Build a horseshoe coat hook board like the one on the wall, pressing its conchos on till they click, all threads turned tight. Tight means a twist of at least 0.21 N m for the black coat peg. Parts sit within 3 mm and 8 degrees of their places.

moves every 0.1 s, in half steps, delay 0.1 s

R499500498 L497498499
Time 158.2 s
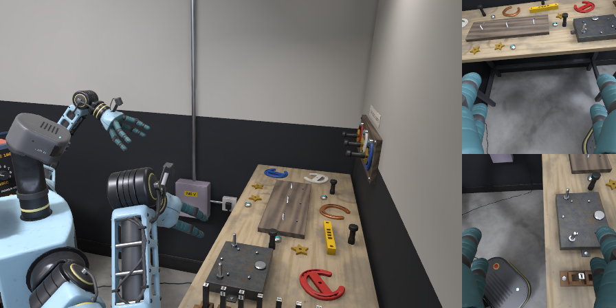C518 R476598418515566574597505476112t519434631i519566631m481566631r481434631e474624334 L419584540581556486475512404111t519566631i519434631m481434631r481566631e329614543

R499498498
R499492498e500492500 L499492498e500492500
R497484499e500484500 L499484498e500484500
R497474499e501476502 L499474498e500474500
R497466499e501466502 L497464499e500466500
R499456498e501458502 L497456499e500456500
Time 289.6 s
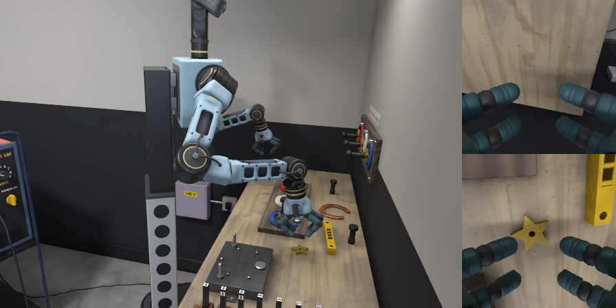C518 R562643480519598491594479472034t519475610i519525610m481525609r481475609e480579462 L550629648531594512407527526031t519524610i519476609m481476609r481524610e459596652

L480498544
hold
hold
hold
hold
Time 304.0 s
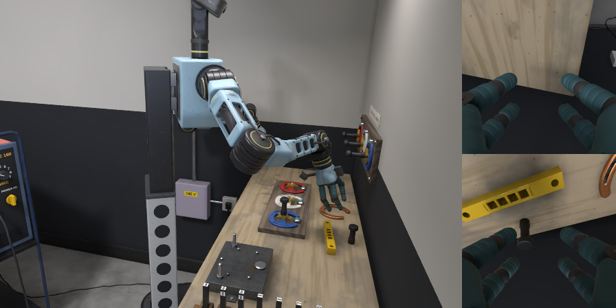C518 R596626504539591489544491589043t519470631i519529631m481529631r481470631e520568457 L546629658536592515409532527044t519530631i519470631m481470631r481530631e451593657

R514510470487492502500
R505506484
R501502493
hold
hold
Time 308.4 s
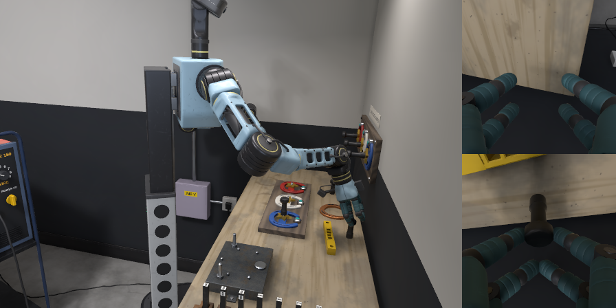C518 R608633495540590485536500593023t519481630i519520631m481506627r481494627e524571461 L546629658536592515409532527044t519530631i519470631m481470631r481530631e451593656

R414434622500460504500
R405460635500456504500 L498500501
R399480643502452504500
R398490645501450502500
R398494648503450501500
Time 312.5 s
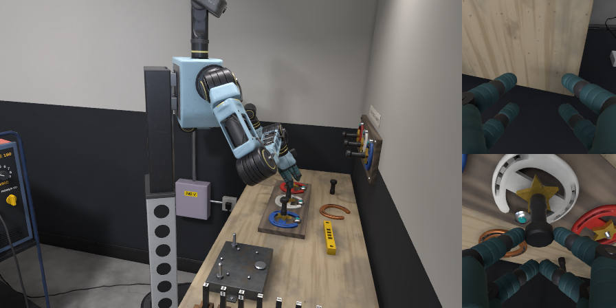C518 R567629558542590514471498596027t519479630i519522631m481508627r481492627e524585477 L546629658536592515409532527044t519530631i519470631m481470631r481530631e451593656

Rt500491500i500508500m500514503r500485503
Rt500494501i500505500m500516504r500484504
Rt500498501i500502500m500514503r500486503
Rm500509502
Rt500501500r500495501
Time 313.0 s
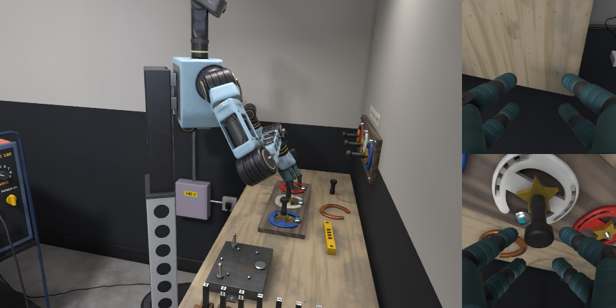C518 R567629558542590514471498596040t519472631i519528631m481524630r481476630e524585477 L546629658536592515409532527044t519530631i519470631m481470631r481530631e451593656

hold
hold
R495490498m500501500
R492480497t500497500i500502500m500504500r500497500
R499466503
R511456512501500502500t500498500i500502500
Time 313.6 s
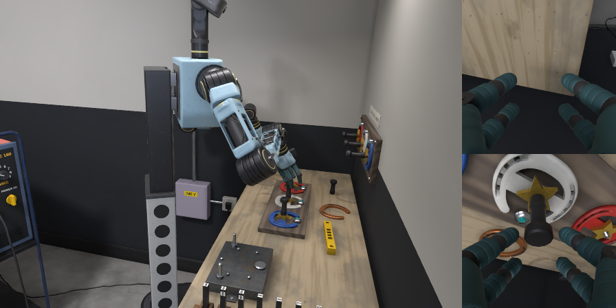C518 R566627558542590515471498596041t519471631i519528631m481528631r481472631e525585477 L546629658536592515409532527044t519530631i519470631m481470631r481530631e451593656

R539460532504498503500m500501500
R569472553506498504500
R598484574507496505500
R616492587507498505500
R625498596504498503500
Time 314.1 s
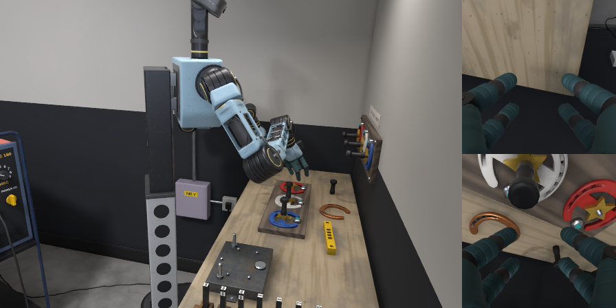C518 R575622565540590517470495595043t519470631i519529631m481530631r481470631e531586484 L546629658536592515409532527044t519530631i519470631m481470631r481530631e451593656

R626506600499500498500
R622520595494502496500
R611530587491502496500
R586532569491502496500
R560528548493500495500
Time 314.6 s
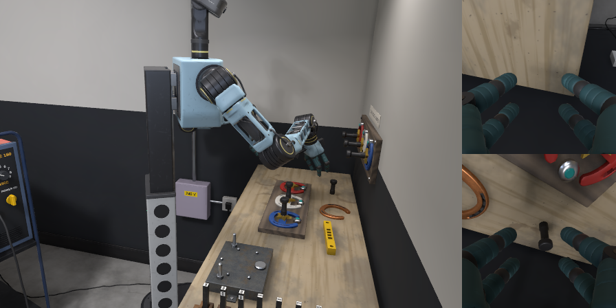C518 R600625584538591515470496595043t519470631i519530631m481530631r481470631e543583508 L546629658536592515409532527044t519530631i519470631m481470631r481530631e451593656

R533518526
hold
hold
hold
hold
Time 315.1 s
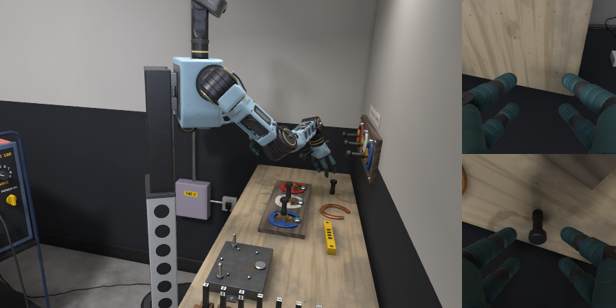C518 R608628590540591512470500595043t519470631i519530631m481530631r481470631e545579518 L546629658536592515409532527044t519530631i519470631m481470631r481530631e450593656

hold
R509504500
R520512504
R540524509
R557536516
R564544515
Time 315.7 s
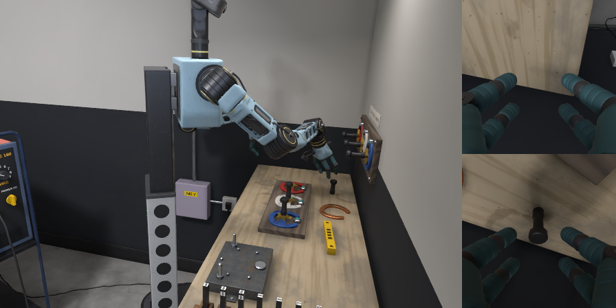C518 R611630591540591513470500595043t519470631i519530631m481530631r481470631e546578521 L546629658536592515409532527044t519530631i519470631m481470631r481530631e451593656

R559544515501502497500
R540536509
R522524504
R509512500
hold
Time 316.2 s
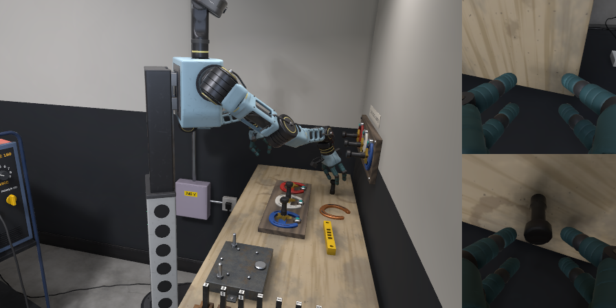C518 R621639594540591512471500596043t519470631i519530631m481530631r481470631e547572533 L546629658536592515409532527044t519530631i519470631m481470631r481530631e450593656

hold
Rt500506500i500494500m500494500r500506500
Rt500512500i500488500m500488500r500512500
Rt500512500i500488500m500488500r500512500
Rt500502499i500497499m500498499r500502499
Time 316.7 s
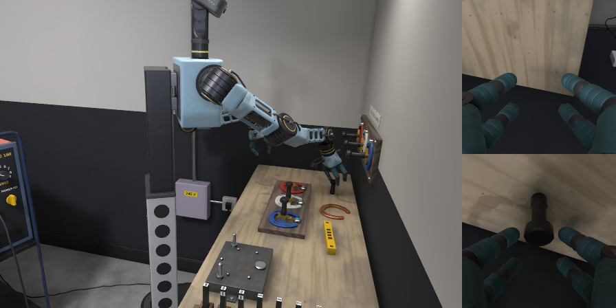C518 R622639594541590512471500596033t519475631i519525631m481525631r481475631e547572534 L546629658536592515409532527044t519530631i519470631m481470631r481530631e450593656

Rt500505498i500492497m500493497r500507497
Rt500510496i500484494m500487495r500513495
Rt500513496i500480493m500482494r500518494
Rm500487495r500513495
Rt500513496i500480493m500492497r500508497
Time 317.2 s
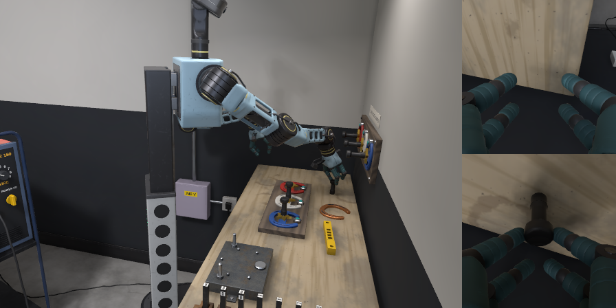C518 R622639594541590512471500596023t519480630i519520631m481510627r481490627e547572534 L546629658536592515409532527044t519530631i519470631m481470631r481530631e450593656

hold
hold
hold
R494488496
R489476496500498500500
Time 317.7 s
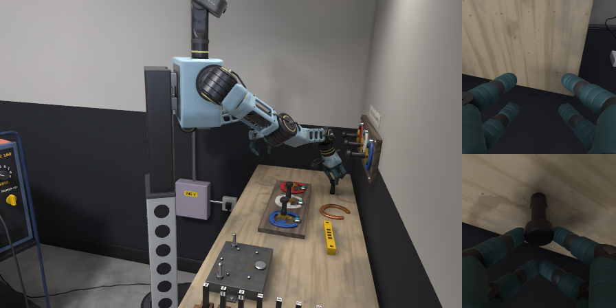C518 R622639594541590512471500596023t519481630i519520631m481506626r481494626e547572534 L546629658536592515409532527044t519530631i519470631m481470631r481530631e450593656

R475452495500494500500
R454430494500490500500
R418416492501482502500
R383414490499474503500
R355432488499466503500
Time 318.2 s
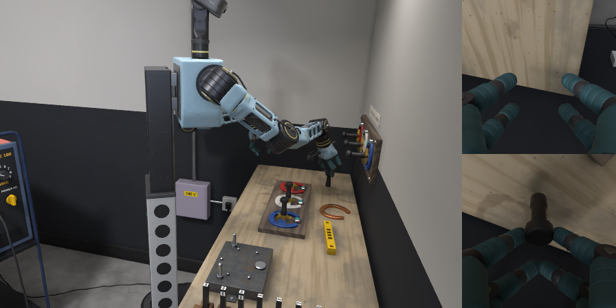C518 R614628594540590515465500594023t519481630i519520631m481506626r481494626e547576525 L546629658536592515409532527044t519530631i519470631m481470631r481530631e450593656

R341456486498462501500
R343478487498462501500
R358492489498466501500
R394502493499474503500
R428510496501484502500
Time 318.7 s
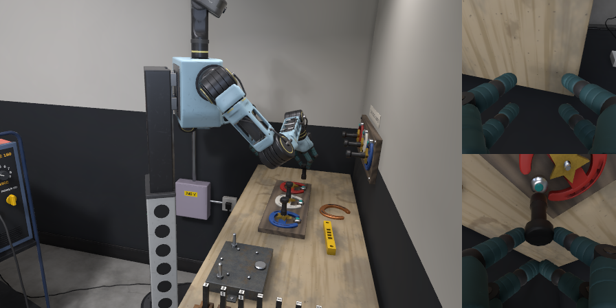C518 R585621592536590523444501583023t519481630i519520631m481506626r481494626e542584509 L546629658536592515409532527044t519530631i519470631m481470631r481530631e451593656

R461512497501490502500
R480514496
R492508497
hold
hold
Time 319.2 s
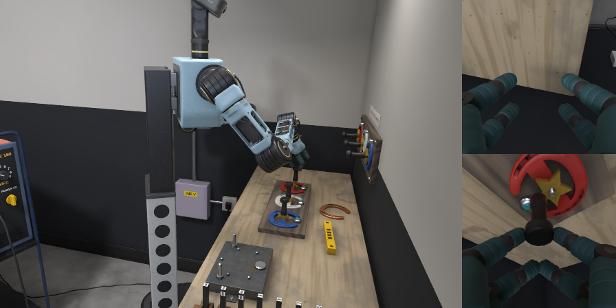C518 R579624592534591526439500580023t519481630i519520631m481506626r481494626e539586505 L546629658536592515409532527044t519530631i519470631m481470631r481530631e451593656

hold
R492502511
R488506520
R485510523
R486512521
R488514513503500501500
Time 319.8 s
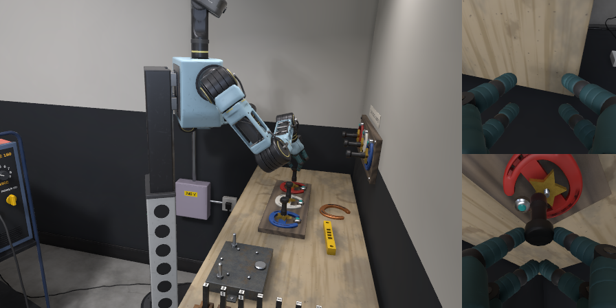C518 R578625594534591526440500580023t519481630i519520631m481506626r481494626e539586507 L546629658536592515409532527044t519530631i519470631m481470631r481530631e451593656

R492516506
R496514500
R497512499
hold
hold
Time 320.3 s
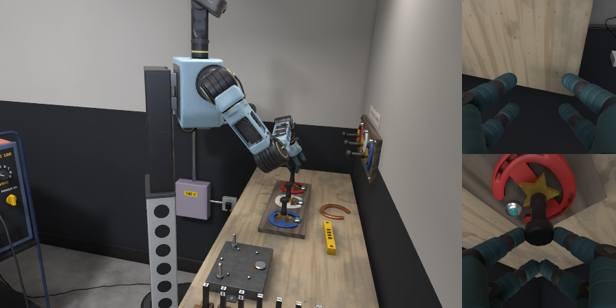C518 R576628596533590527440499580023t519481630i519520631m481506626r481494626e538587508 L546629658536592515409532527044t519530631i519470631m481470631r481530631e451593656

hold
hold
R499500498
R499504498t500509497i500484494m500496498r500503498
Rt500503499i500495498m500499499r500501499
Rt500499500i500501500m500501500r500499500
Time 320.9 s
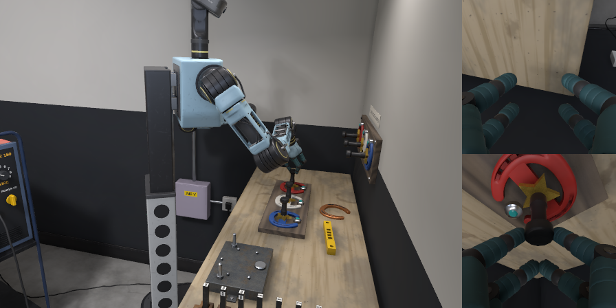C518 R577629596533590526440499580023t519481631i519520631m481506626r481494626e537587508 L546629658536592515409532527044t519530631i519470631m481470631r481530631e451593656

Rt500497500i500504500m500503500r500497500
Rt500495500i500505500m500505501r500495501
Rt500492500i500508500m500514503r500486503
Rt500494500i500505500m500515504r500485504
Rt500498500m500514503r500486503
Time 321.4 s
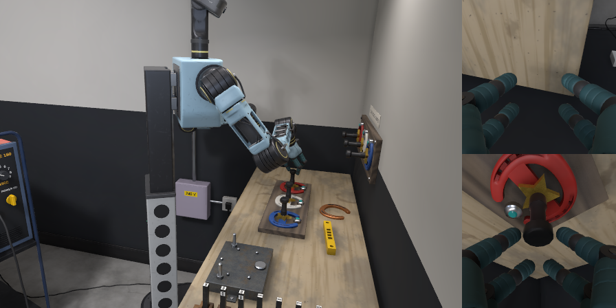C518 R576629596533590527439499580037t519473631i519526631m481515628r481485628e537587508 L546629658536592515409532527044t519530631i519470631m481470631r481530631e451593656

Rm500509502r500491502
hold
Rm500503501r500497501
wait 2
R496488496 L503486487496490500500t500488500i500512500m500512500r500488500
R492480493 L507476479491480500500
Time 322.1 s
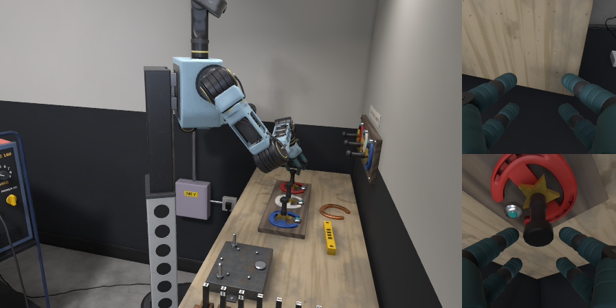C518 R576629596533590527440499580039t519472631i519528631m481527631r481473631e537587508 L546629658536592515409532527044t519530631i519470631m481470631r481530631e451593656

R492480493 L507476479491482500500t500494500i500506500m500506500r500494500e522490522
L504484487495488498500t500495498i500508498m500508498r500493498e517460570
Lt500497500i500503500m500503500r500496500e515432605
Lt500495499i500507498m500507498r500494498e516416613
Lt500493498i500511497m500511497r500490497e523406607
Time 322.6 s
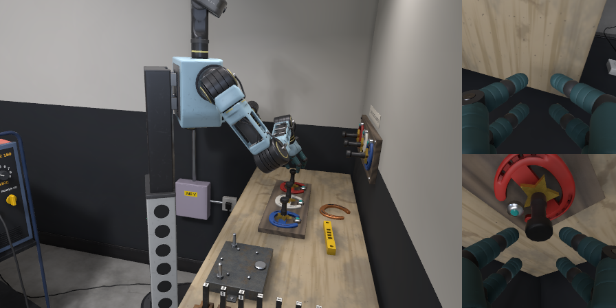C518 R576627595533590527440499580039t519472631i519528631m481527631r481473631e538587507 L547626655536592515407533517019t519518630i519482631m481482631r481518630e454589663

L496500500t500498499i500503499m500503499r500498499e528402596
Lt500502501i500497501m500497501r500503501e532402582
Li500494502m500494502r500505502e535404570
Le535412556
Le533420544
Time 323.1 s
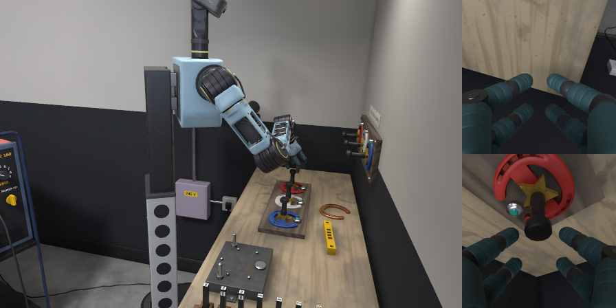C518 R576626595533590527440499580039t519472631i519528631m481527631r481473631e538587507 L547626655536592515407533517014t519516631i519485630m481485630r481516630e459571682

Le533428535
Le531436527
Le529442521
R496484491497498499500t500510500i500489500m500495500r500505500 L504482485492484502500e535462512
R491460478495492498500 L516454456479454502500e551490499
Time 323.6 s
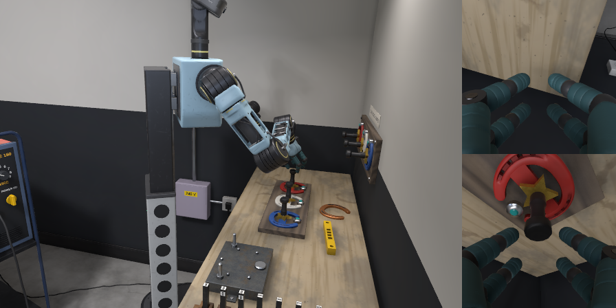C518 R575626595533590527440499580039t519472631i519528631m481527631r481473631e538587507 L547626655536592515407534517017t519517631i519483631m481483631r481517631e466557689

R483440453488480499500t500504500i500495500m500495500r500505500 L529438425468422503500e574522483
R476434420480464501500t500503500i500496500m500495500r500505500 L542438401462400504500
R468446388472448503500m500495500r500505500 L546454387460386505500
R462466362466434504500t500501500m500499500r500501500 L550472381460378505500
R457482347462424505500t500504499i500492498m500493498r500507498 L549486379462374505500
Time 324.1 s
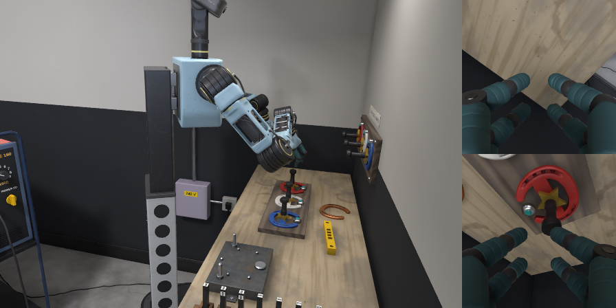C518 R572616583529593523425507565020t519482631i519518631m481519631r481481631e541582495 L554616640526596511415529456017t519517631i519483631m481483631r481517631e484564683

R453492340463420507500t500499500i500499500m500499500r500501500 L547494380465372506500e602566404
R452496338464416509500t500504499i500493498m500492498r500508498 L547496380468372507500e596552398
R451498336465416511500t500499501i500502501m500501501r500499501 L548496382471370508500e592540393
R451500336469414514500t500504499i500495498m500494498r500506498 L548498382474370511500e583534384
R454502337471414514500t500499501i500504501m500503501r500497501 L548498382479370513500e576530375
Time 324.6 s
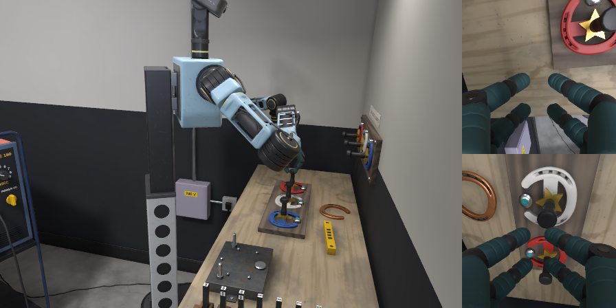C518 R564615555517598513403514520013t519484630i519513630m481514630r481486630e538571473 L563615619514599506472510405017t519517631i519483631m481483631r481517631e500573667

R455508348475420517500 L544504388484376513500e563524376
R459518366479428517500 L539514400488388511500e547522380
R467528395485444514500 L530526422491410509500e528518401
R478536430489462510500 L520536447494438505500
R485536461494478505500 L511538472496464502500
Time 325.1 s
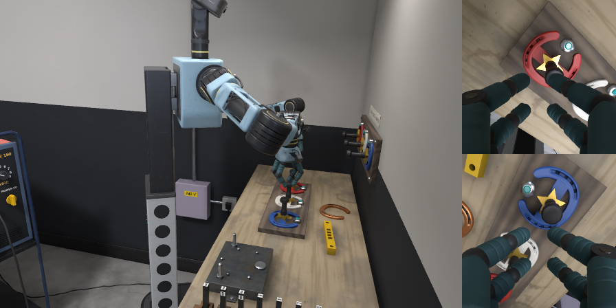C518 R555618524502600502406503465017t519483631i519516631m481517631r481483631e527551452 L572618596501600501553501415017t519517631i519483631m481483631r481517631e512579641

R491530482 L505532488
R495520494 L501522497
hold
hold
L496500502500500500500
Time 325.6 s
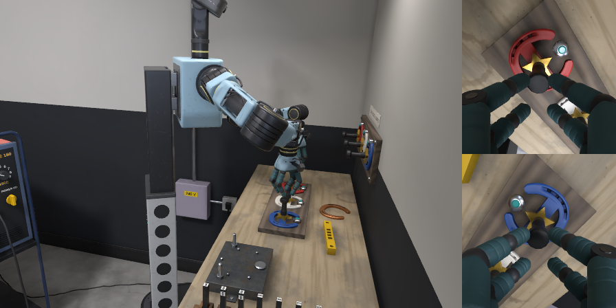C518 R554623521500600500409500458017t519483631i519517631m481517631r481483631e526551452 L573623593500600500562500422017t519517631i519483631m481483631r481517631e512580638

L496500502
hold
hold
hold
hold
R497498504
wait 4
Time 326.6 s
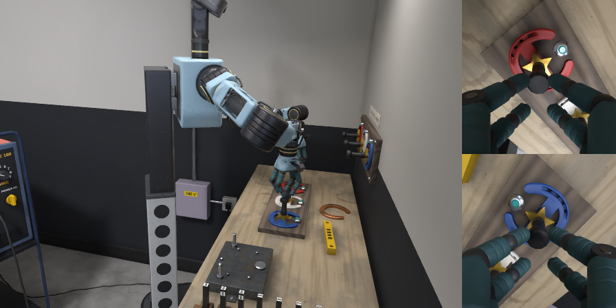C518 R554623521500600500409500458017t519483631i519517631m481517631r481483631e526551452 L573623593500600500562500422017t519517631i519483631m481483631r481517631e512580638

R498506501 L499504503
R498514501 L501512506
R498526501 L500526504
R499536503t500505500i500495500m500495500r500504500 L498536505t500495500i500505500m500505500r500496500
R498536501 L497536504
R498530501t500506500i500495500r500505500 L496530502t500495500r500496500
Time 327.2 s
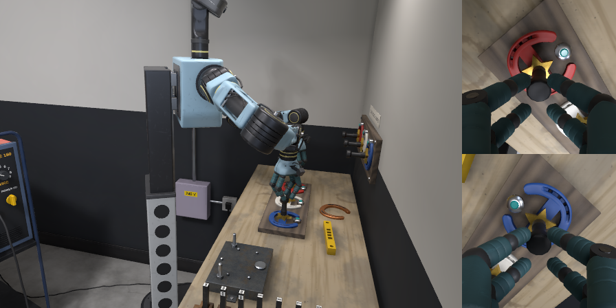C518 R554628521500600501409500458013t519486631i519515631m481515631r481484631e526553453 L573627594500600500562500422013t519514631i519485631m481485631r481515631e511581638

Rt500506500i500495500m500495500r500505500 L498518501t500495500i500505500m500505500r500496500
Rt500506500i500495500m500495500r500505500 Lt500495500i500505500m500505500r500496500
R496502502t500500499i500499500m500495500r500505500 Lt500495500m500505500r500496500
R496502502500502500500t500502499i500498499m500499500r500501500 L496502502500502500500t500495500i500505500m500499500r500496500
R496500502498520501500t500510496i500487494m500488495r500511495 L496502502500518500500i500505500r500495500
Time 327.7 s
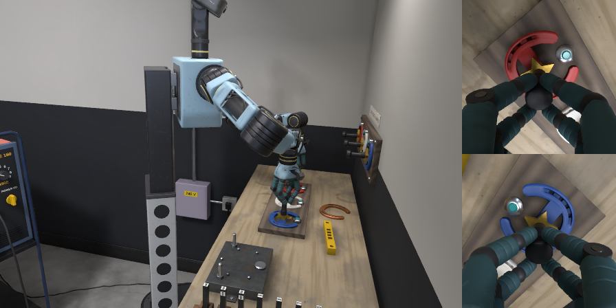C518 R554631521500600500409500458004t519490631i519510631m481510631r481490631e526555453 L573630594500600500562500422001t519508632i519490631m481490632r481511631e511582638

R498500501500542500500t500518492i500477488m500478488r500522488 L496502502500542500500i500505500r500495500
R496500502500580500500t500521488i500471481m500471481r500529481 L496500502500582500500t500495498i500507497m500507498r500494498
R496498502500614500500t499517490i500475485m500476485r500524485 L496500502500616500500t500488494i500518490m500519492r500483491e516476523
R498498501500640500500t499512494i500480489m500482490r500518490 L496500502500640500500t499481489i500528482m500529484r500473483
R498498501500652500500t499514493i500478487m500480488r500520488 L496500502498652501500t499479487i500531479m500530481r500470480
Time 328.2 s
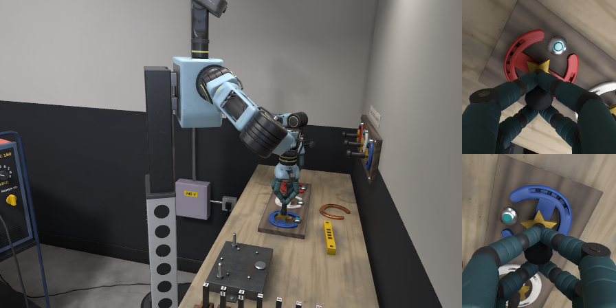C518 R554631521500600500400500502000t520496629i519506630m481505629r481494629e526555453 L573631594500600501522501402000t520504631i519493631m481493630r481507631e512580639

R498498501500658500500t499516492i500475485m500477486r500523486 L498500501498658501500t499480488m500527482
R498498501500660500500t499518489i500472482m500474483r500526483 L499498503498660501500r500473482
R498498501500662500500 L498498501500660500500e519466520
R498498501500662500500 L498498501500660500500
R498498501500660500500t499517490m500475483 L498500501500660500500
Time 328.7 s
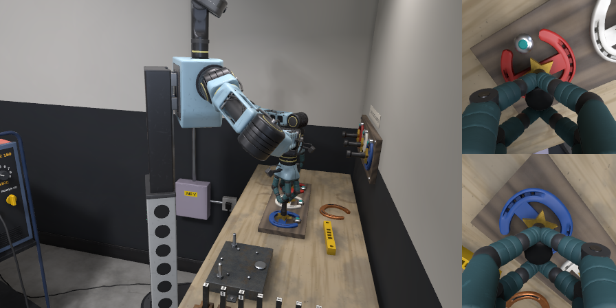C518 R554631521500600500455500589000t520496629i519507630m481505629r481494629e524557453 L573631594500600500425500434000t520503630i519493631m481495630r481506630e515574644

R496498502500660500500 L496500502500660500500
R496498502502660499500 L496498502500662500500
R496498502502662499500 L496498502501662502500
R496498502502662499500 L496500502501660502500e517470507
R496498502500660500500 L496500502501660502500
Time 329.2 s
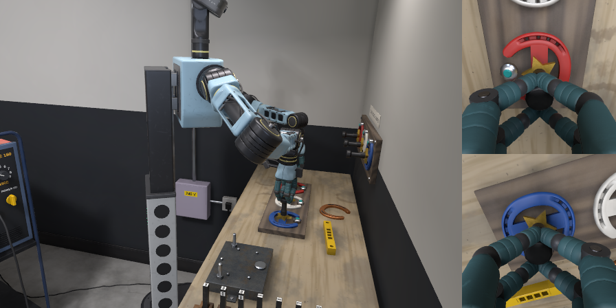C518 R555631521500600500558500581000t520496629i519507630m481505629r481494629e523560454 L574631594500600500407500537000t520503630i519493631m481496629r481506630e518569647

R496498502500660500500 L496500502500660500500
R496498502500660500500 L496500502500660500500
R496498502500662500500 L496500502500660500500
R496498502500662500500 L496498502500662500500
R496498502500660500500 L497500504500662500500e513472503
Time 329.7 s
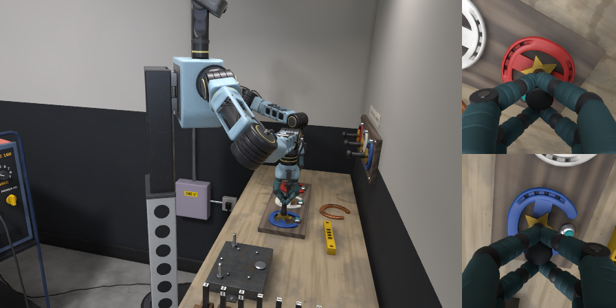C518 R555631521500600500599500485000t520496629i519507630m481505629r481494629e520563454 L574631594500600500490500600000t520503630i519493631m481496629r481506630e520564648

R496498502500660500500 L497500504500660500500
R497498504500660500500 L497500504500660500500
R497498504500660500500 L497500504500660500500
R497498504500660500500e475534513 L497500504500660500500
R497498504499654498500i500473483m500475484r500525484 L497500504500654500500t499482489i500530480m500525483
